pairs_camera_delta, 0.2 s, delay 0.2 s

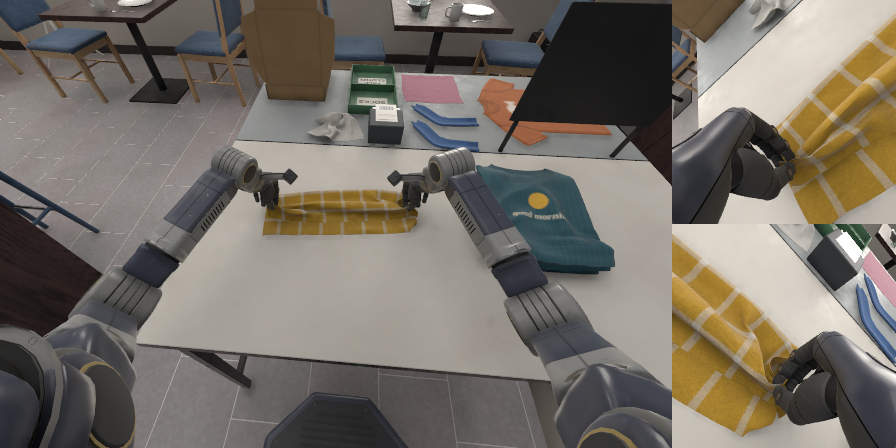R 204 -48 779, 2 69 72, -10 -72 69, 0, tips 15 44 121, 21 56 125, 4 57 124, -13 53 122, -28 55 109. L -177 -51 780, -1 69 72, -8 72 -69, 0, tips 16 -44 122, 20 -58 125, 4 -57 125, -12 -53 122, -27 -55 109. Base. Head 5 52. Camera 1429, 0 -61 -79

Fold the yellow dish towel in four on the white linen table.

R: position x=+1 y=-4 z=-5 rotation rx=-1.5 ry=+0.0 rz=+0.0 grip=+1 thumb thumb_x=+2 thumb_y=+12 thumb_z=-5 index index_x=-1 index_y=-10 index_z=-4 middle middle_x=+0 middle_y=-4 middle_z=-2 ring ring_x=+0 ring_y=+0 ring_z=+0 little little_x=+0 little_y=+0 little_z=+0 | L: position x=+0 y=-4 z=-6 rotation rx=-2.1 ry=-0.4 rz=+0.3 thumb thumb_x=+1 thumb_y=-13 thumb_z=-6 index index_x=+0 index_y=+11 index_z=-3 middle middle_x=+0 middle_y=+4 middle_z=-2 ring ring_x=+0 ring_y=-1 ring_z=+0 little little_x=+0 little_y=+0 little_z=+0 | base forward=+0 left=+0 turn_left=+0.0
